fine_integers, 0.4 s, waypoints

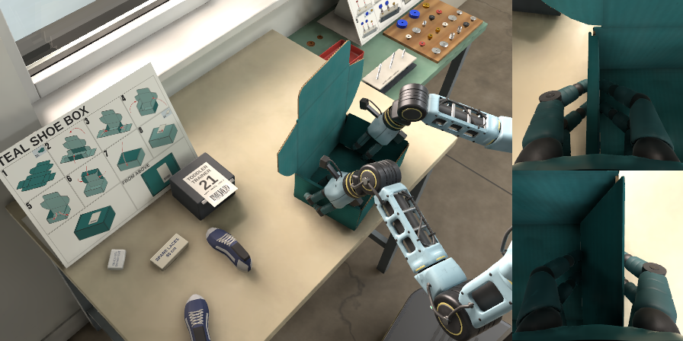R 499 -117 812, 38 1 -93, 1 -100 0, 38, tips 18 -27 131, 19 27 132, -19 28 131, -19 -31 132. L 509 111 819, 59 4 -80, 1 -100 -4, 6, tips 18 8 129, 19 -14 130, -19 -13 130, -19 9 128. Base. Camera 197 792 1866, 36 -50 -79, -80 -60 1
49947,-11674,81187,-30779,-165,-6012,3840,1844,-2719,13095,1857,2740,13151,-1857,2768,13104,-1857,-3131,13181,50942,11145,81874,-29476,-2,-9694,560,1825,821,12896,1857,-1359,13015,-1857,-1272,13010,-1857,942,12767,0,0,0

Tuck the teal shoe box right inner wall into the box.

50033,-12092,81154,-30770,-158,-6033,2022,1844,-1689,12919,1857,1427,12777,-1857,1743,12823,-1857,-1996,12852,51072,11071,81675,-29448,-7,-9834,0,1825,463,12728,1857,-848,12838,-1857,-816,12846,-1857,524,12566,-1,-17,-8
